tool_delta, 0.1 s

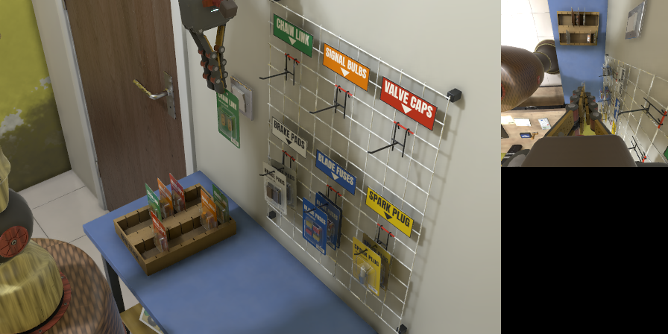R -70 687 1099, 10 99 -13, 80 0 60, 0. Base. Camera 1249, -1 64 77, 100 1 0

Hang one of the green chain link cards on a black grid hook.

R489532489499499499499 B500500500
